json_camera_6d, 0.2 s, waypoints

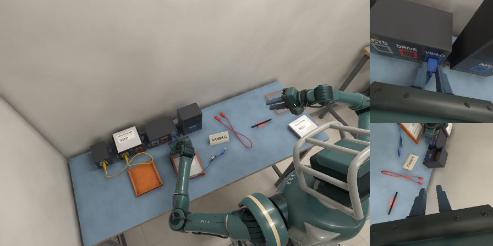R 373 -78 1056, -69 13 71, -62 -61 -49, 23. L -49 92 1323, -28 -21 94, 92 -35 19, 20. Base. Camera 1196, -4 -55 -83
{"right": {"position": [0.373, -0.078, 1.056], "rotation": [-0.367, 0.783, -0.503, -0.624, -0.608, -0.491], "gripper": 0.023}, "left": {"position": [-0.049, 0.092, 1.323], "rotation": [-0.288, -0.914, -0.285, 0.917, -0.349, 0.194], "gripper": 0.020}, "base": [0.000, 0.000, 0.000]}

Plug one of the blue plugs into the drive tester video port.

{"right": {"position": [0.373, -0.078, 1.056], "rotation": [-0.367, 0.783, -0.503, -0.624, -0.608, -0.491], "gripper": 0.023}, "left": {"position": [-0.049, 0.092, 1.322], "rotation": [-0.292, -0.912, -0.289, 0.916, -0.353, 0.188], "gripper": 0.032}, "base": [0.000, 0.000, 0.000]}
